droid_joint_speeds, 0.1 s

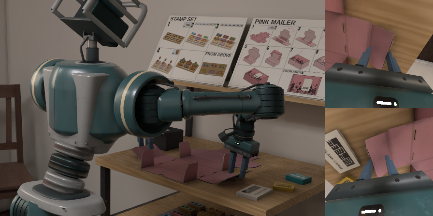R joints 96 49 -111 100 -83 67 -131, 466 -213 41, 0 14 -99, 1 99 14, 36. L joints 84 53 -95 100 90 -75 46, 467 232 40, 0 -14 -99, 0 99 -14, 44. Torso joints 341. Base. Camera -906 -1229 567, 69 70 -18, 71 -70 2

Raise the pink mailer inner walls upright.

[0.04, -0.14, 0.06, 0.01, 0.04, 0.06, 0.15, 0.67, 0.04, -0.15, 0.04, 0.03, 0.01, -0.07, 0.18, 0.67, 0.000, 0.000, 0.000, 0.00]
